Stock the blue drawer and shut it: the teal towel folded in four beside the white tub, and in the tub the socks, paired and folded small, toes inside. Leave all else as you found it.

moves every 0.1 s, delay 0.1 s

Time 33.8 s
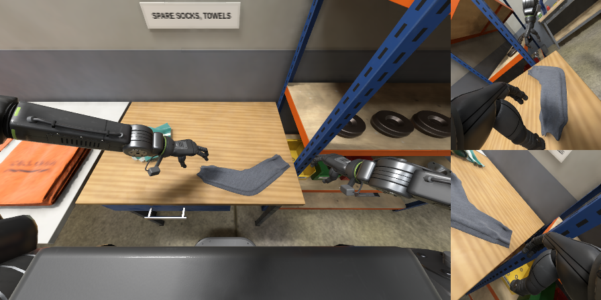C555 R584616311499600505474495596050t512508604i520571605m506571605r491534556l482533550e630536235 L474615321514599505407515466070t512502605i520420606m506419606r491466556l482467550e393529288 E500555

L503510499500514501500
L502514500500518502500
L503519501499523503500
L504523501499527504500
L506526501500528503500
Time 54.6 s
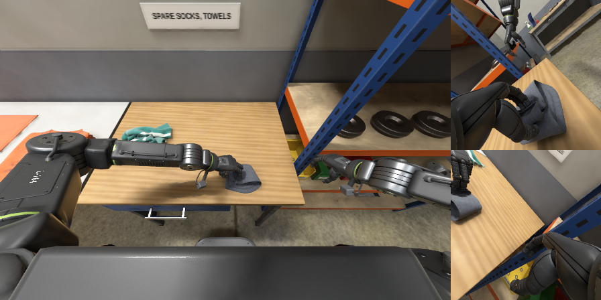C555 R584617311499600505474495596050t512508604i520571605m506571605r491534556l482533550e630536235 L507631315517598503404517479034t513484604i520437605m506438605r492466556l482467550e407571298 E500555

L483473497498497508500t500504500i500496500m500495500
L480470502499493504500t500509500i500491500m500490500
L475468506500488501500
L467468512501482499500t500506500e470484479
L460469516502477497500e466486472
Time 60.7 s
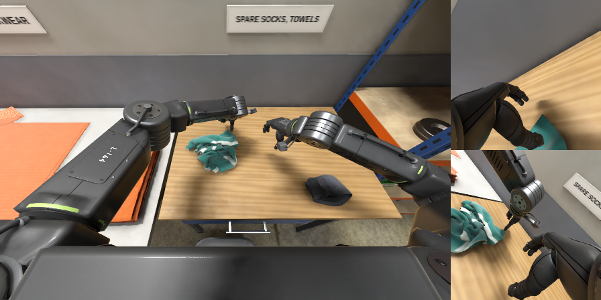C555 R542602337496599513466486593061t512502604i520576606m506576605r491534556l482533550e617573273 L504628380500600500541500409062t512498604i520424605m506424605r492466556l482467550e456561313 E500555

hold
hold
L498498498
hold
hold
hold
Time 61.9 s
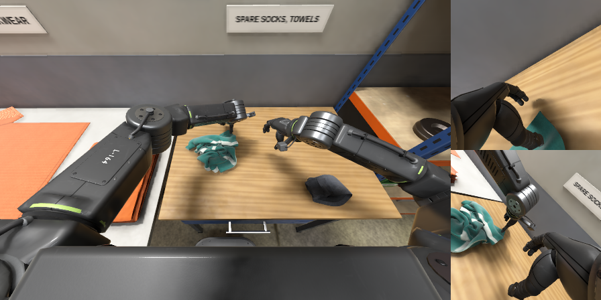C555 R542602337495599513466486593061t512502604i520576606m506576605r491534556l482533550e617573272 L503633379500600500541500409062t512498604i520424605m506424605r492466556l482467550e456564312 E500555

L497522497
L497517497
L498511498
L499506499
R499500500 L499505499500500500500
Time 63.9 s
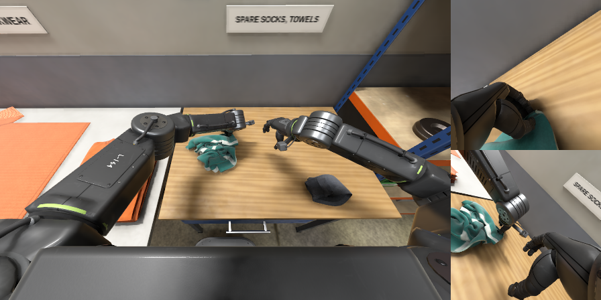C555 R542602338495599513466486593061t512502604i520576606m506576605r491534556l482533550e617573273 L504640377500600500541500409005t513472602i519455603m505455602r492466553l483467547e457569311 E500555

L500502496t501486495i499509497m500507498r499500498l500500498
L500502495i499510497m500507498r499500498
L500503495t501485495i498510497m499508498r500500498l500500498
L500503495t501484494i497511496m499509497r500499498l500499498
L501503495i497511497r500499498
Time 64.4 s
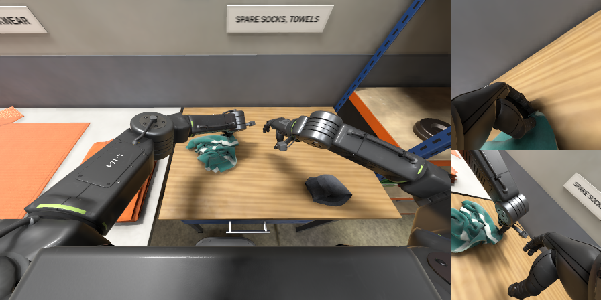C555 R542602338495599513466486593061t512502604i520576606m506576605r491534556l482533550e617573273 L504640376500600500540500409003t514472603i520457604m505457603r492466550l482467545e456568311 E500555

L501503495t501485495i498510497m500507497r500499498
L500503495t501487496i499509497m499506498l500499499
L500503495t500490498i499507498m499505499r500499499
L500503495t500493499i499505499m499503500
L501503495t499494500i499504499
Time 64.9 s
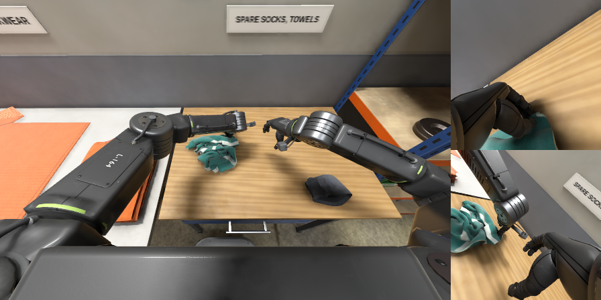C555 R542602338495599513466486593061t512502604i520576606m506576605r491534556l482533550e617573273 L505640375500600500541500409003t514474604i520458605m505458604r492465548l482466543e456568311 E500555

Lt500492498i499506498m499504499r500500501l500500501
L500503496t500484495i498509496m499508497l500500502
Lt501477491i496512494m499511494l500500501
Lr500500499
Lt501477491m499511494l500499499
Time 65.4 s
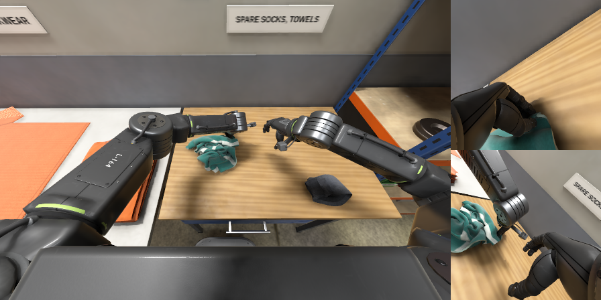C555 R542602338495599513466486593061t512502604i520576606m506576605r491534556l482533550e617573273 L505639374500600500541500409002t514474604i521459605m504459605r492465548l482466544e456568311 E500555

Lt501476491i494511495
L500503498m498512494r499499499
Li494513494
hold
Li499514494
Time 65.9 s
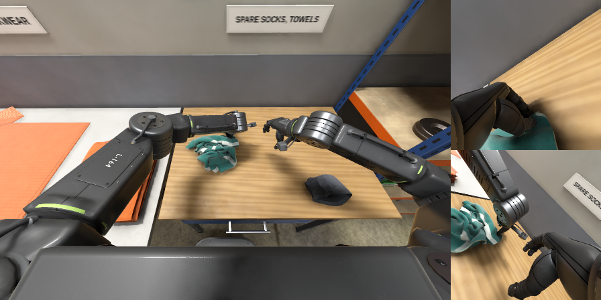C555 R542602338495599513466486593061t512502604i520576606m506576605r491534556l482533550e617573273 L505639374500600500540500409001t514473604i518459605m506461605r491464547l481465543e456568311 E500555

hold
L499500499t500475490
L498496499
L497490497
L494479496
L491465494501502500500
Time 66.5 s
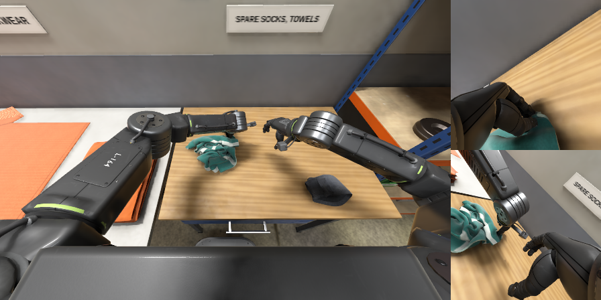C555 R542602338495599513466486593061t512502604i520576606m506576605r491534556l482533550e617573273 L505639373500600500540500409001t515474605i520460605m506461605r491464547l481465543e454568311 E500555

L487454495503504500500e473466507
L484448494505507501500e471457507
L480444494507510502500e466454504
Re499501501 L478442493508513502500e462453499
L475440493509515503500e457454494
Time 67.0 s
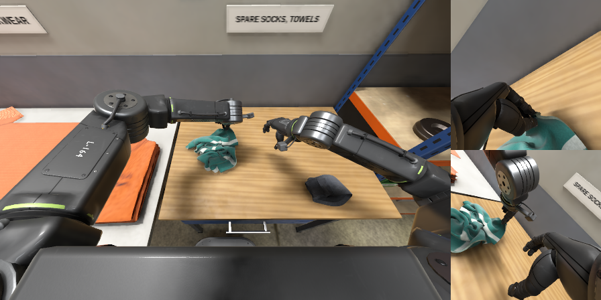C555 R542602337495599513466486593061t512502604i520576606m506576605r491534556l482533550e617573272 L500620371499600506534506406001t515474605i520460605m506461605r491464547l481465543e443553314 E500555

L474438492511517503500e456458490
L472439492511518502500e453462485
L470439492512519502500
L467441491512519501500
L465442490512520500500
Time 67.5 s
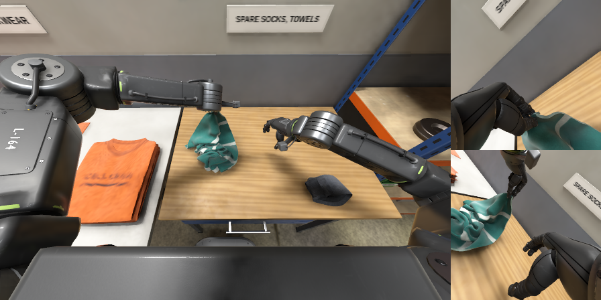C555 R542602338495599513466486593061t512502604i520576606m506576605r491534556l482533550e617573272 L489594369499597522509522403001t516474605i520460605m506461605r491464547l481465543e423536309 E500555

L462444490512521499500e441481461
L460445489512522498500
L459446489512521498500
L459448489512521497500
L460451490511519497500
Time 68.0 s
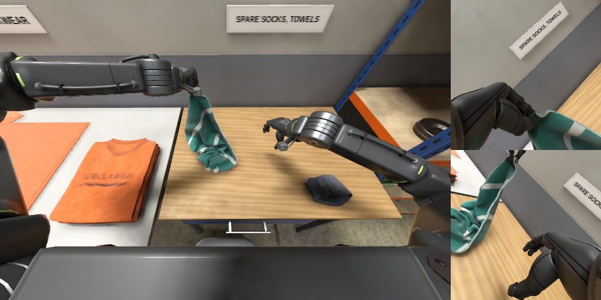C555 R542602338495599513466486593061t512502604i520576606m506576605r491534556l482533550e618573273 L474570366510592538481539410000t516474605i520460605m506462605r491464547l481465543e398528292 E500555

L460453490510516497500
L462457491509513497500e472499458
L463460491508510497500e478499462
L464463491508507497500e482500466
L465465491507506497500
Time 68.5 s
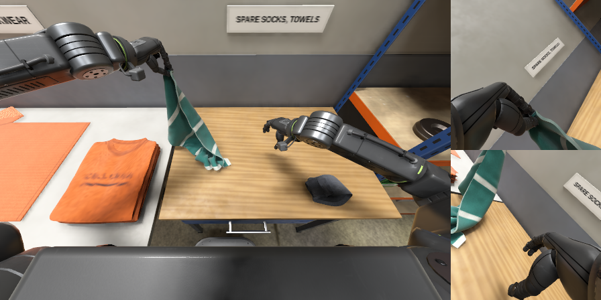C555 R543602338495599513466486593061t512502604i520576606m506576605r491534556l482533550e618573273 L458551362523585547463553423000t516474605i520460605m506462605r491464547l481465543e383528273 E500555

L470470492506504497500
L475476493504503497500
L484484495503502498500
L492491497
hold
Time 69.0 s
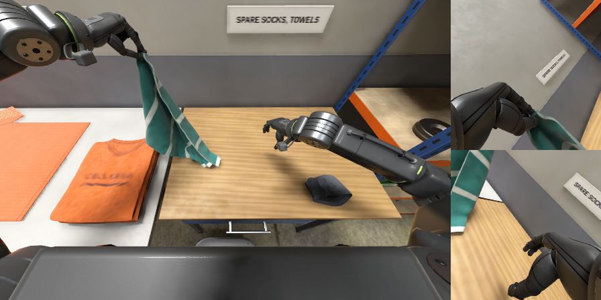C555 R543602338496599513466486593061t512502604i520576606m506576605r491534556l482533550e618573273 L445539360530580552461560430000t516473605i520459605m506462605r491464547l481465543e378530262 E500555

hold
hold
hold
hold
L501500499
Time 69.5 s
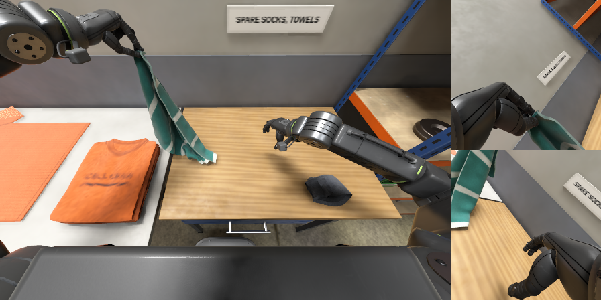C555 R543602338496599513466486593061t512502604i520576606m506576605r491534556l482533550e618573273 L445539360530580552461561431000t517473605i520459605m506462605r491464547l481465543e378531262 E500555

L502500499
hold
L501500498
hold
hold
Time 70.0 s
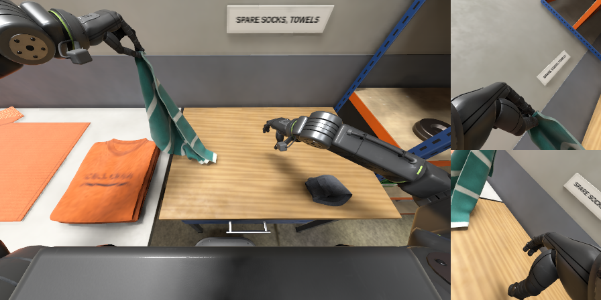C555 R543602338496599513466486593061t512502604i520576606m506576605r491534556l482533550e618573273 L445539360530580552461561431000t517473605i520459605m506462605r491464547l481465543e378531262 E500555

hold
hold
hold
hold
hold
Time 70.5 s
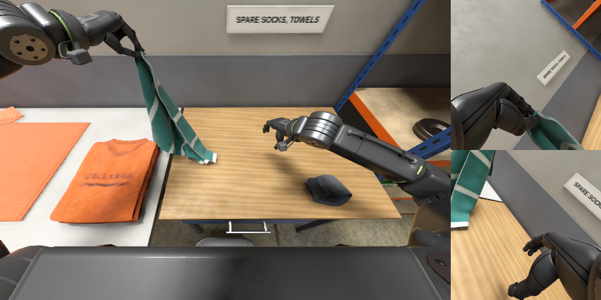C555 R543602338496599513466486593061t512502604i520576606m506576605r491534556l482533550e618573273 L445539360530580552461561431000t517473605i520459605m506462605r491464547l481465543e378531262 E500555

hold
hold
hold
hold
hold
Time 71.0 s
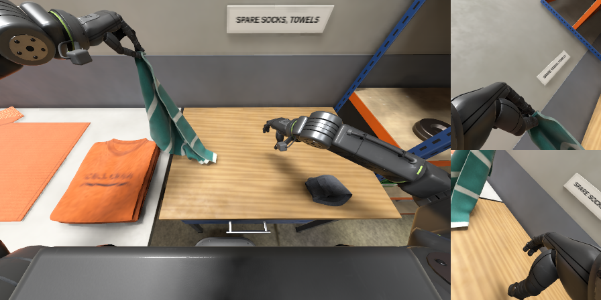C555 R543602338496599513466486593061t512502604i520576606m506576605r491534556l482533550e618573273 L445539360530580552461561431000t516473605i520459605m506462605r491464547l481465543e378531262 E500555

R491504495503499501500t500504500i500498500m500497500l501500500
R480510491505499502500t500506500i500496500m500495500
R465517486509498504500t500506500i500496500m500495500
R453523481511497505500t500505500i500496500m500495500
R446526479513497506500t500504500i500496500m500496500
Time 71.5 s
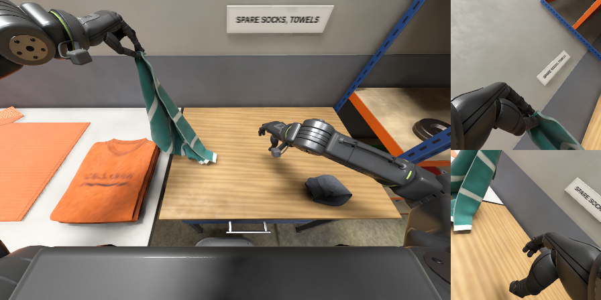C555 R537605336493598518465481592052t512507604i520573606m506571605r491534556l482533550e615577273 L445539360530580552461561431000t517473605i520459605m506462605r491464547l481465543e378531262 E500555

R444527478513497506500t500501500i500499500m500499500
R446527480513497506500t500506500i500497500m500497500r500500499l500500499
R448528483512497505500t500501500i500498500m500499500r501500500l500500499e463542496
R452528487511498505500t500506500i500497500m500497500r500500499e464538495
R455528491510499504500t500498500i500499500m500501500r500499500l500500501e464533494 L501499499
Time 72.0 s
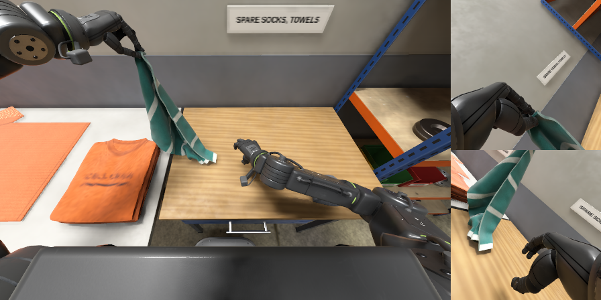C555 R513617328485592535463462585043t513513604i520569606m505567605r492534555l482533550e601597273 L445539360530580552461561431000t517473605i520459605m506462605r491464547l481465543e378531262 E500555

R459528495509499504500t500498500m500501500r499500500l500500501e465530492
R462527497508499504500e466525492
R469523499507500503500e472520493
R476518499505500502500
R486511500r501500500
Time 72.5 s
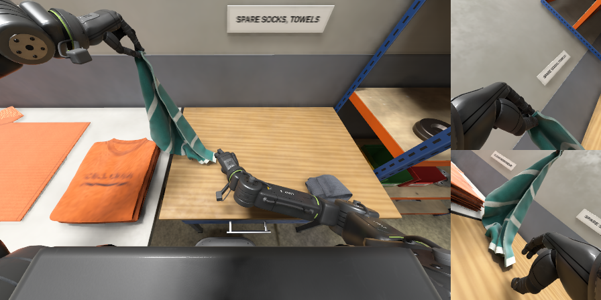C555 R497627327480587545464450579044t512511604i520568606m506568605r491534555l482533550e587609270 L445539360530580552461561431000t517473605i520459605m506462605r491464547l481465543e378530262 E500555

hold
R500501500501500501500
hold
hold
R501499499
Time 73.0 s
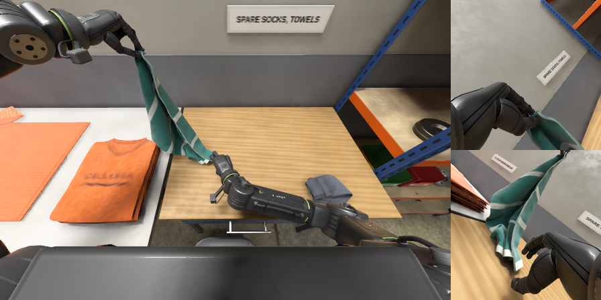C555 R492631327478585549465447577044t512511604i520567606m506568605r492534555l482533550e583611269 L445539360530580552461561431000t517473605i520459605m506462605r491464547l481465543e378530262 E500555

hold
hold
hold
hold
hold
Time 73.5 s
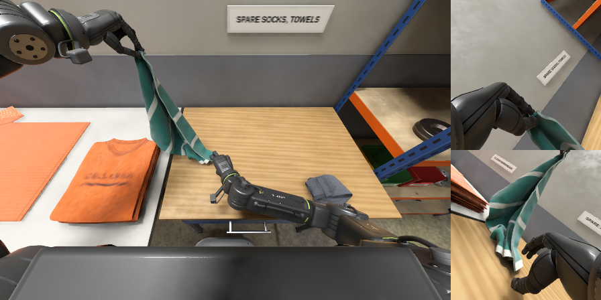C555 R492631327478585549465447577044t512511604i520568606m506568605r492534555l482533550e583611269 L445539360530580552461561431000t517473605i520459605m506462605r491464547l481465543e378531262 E500555

R499504506
R496508513
R494511518
R493511520
R493508520
R492505519
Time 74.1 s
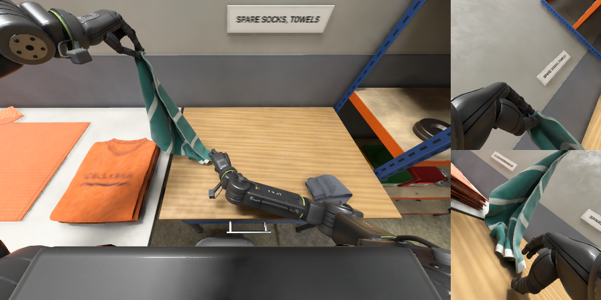C555 R490634332478585549465447577044t512511604i520568606m506568605r492534555l482533550e580612271 L445539360530580552461561431000t517473605i520459605m506462605r491464547l481465543e378530262 E500555

R492502518500500500500
R493500517t500503500i500497500m500497500e489496514
R496500511t500508500i500491500m500491500
R499500504t500512500i500488500m500488500
R501500498t500511500i500487500m500488500
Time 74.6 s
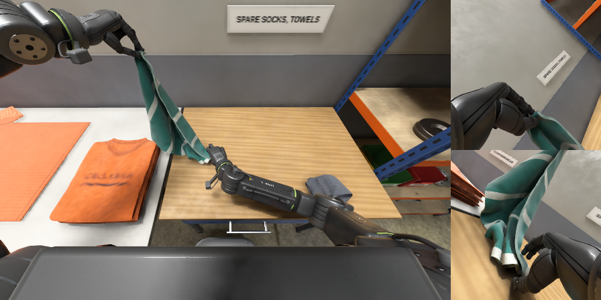C555 R486636340478585549465447577038t512514604i520564606m505565605r492534555l482533550e576611276 L445539360530580552461561431000t516473605i520459605m506462605r491464547l481465543e378530262 E500555

R502500497t500510500i500489500m500489500
R502501496t500509500m500494500
Rt500503500m500495500
R502501497t500504500
R502501497t501507498i499494498m500495498r500500499l500500499
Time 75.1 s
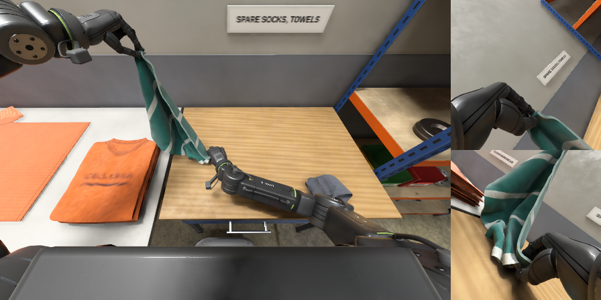C555 R486637340478585549465447577010t513528605i520550606m506551606r492534555l482533550e576611275 L445539360530580552461561431000t517473605i520459605m506462605r491464547l481465543e378531262 E500555

R502500496t502515495i498490497m499492496r500500497l501500498
R502500496t502515494i498489496m499492496
R502500496t501509497i499493498m499495498l501500498
R502501497t501506498i499495499m500497499r500500498l501500498
R502501497t501503499i499496499m500498500r500500498l500500498
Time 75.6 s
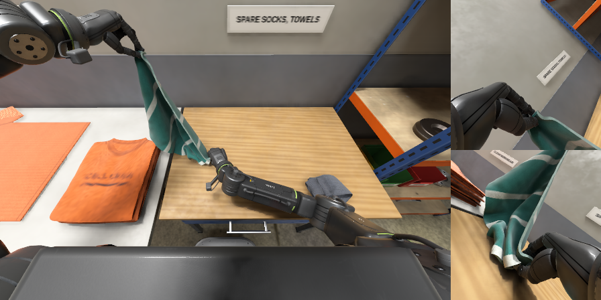C555 R487637339478585549465447577001t513532603i520546605m505546604r492534553l483533548e577611274 L445539360530580552461561431000t517474605i520459605m506462605r491464547l481465543e378531262 E500555

R502501497t500502499i500497499r500500498l500500498
R502501496t500502500m500499500
Rt500501500r499501499l500501499
Ri499498500r499501500l500501500
Rr500501502l500500501
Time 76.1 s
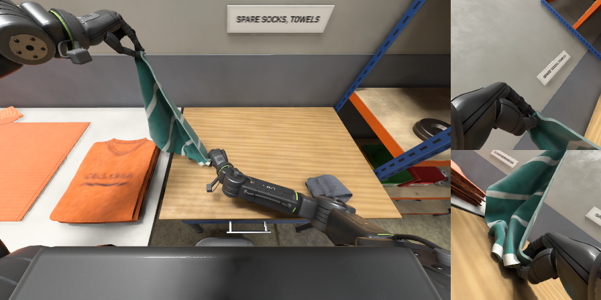C555 R487637338478585549465447577003t513530604i520546605m505545605r492534551l483533546e577611274 L445539360530580552461561431000t517474605i520460605m506463605r491464547l481465543e378531262 E500555

Rt500506498i499495498m500497499r500500502l500500502
Rt501514495i498491496m500494497r500500501l500500501
Rt502521491i497488495m499490495r500500498l500501499
Rt502521491i497488495
Rl501501498
Rr500500498l500501498
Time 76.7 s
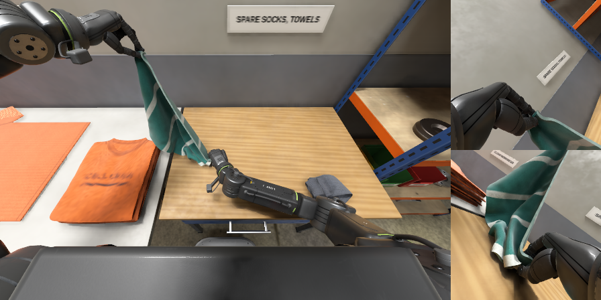C555 R487638338478585549465447577000t512532604i519545605m504544604r492535551l482534546e577611274 L445539360530580552461561431000t517474605i520460605m506463604r491464547l481465543e378531262 E500555

hold
Rr500501498l500500498
hold
Rl500500499
Rr499501499
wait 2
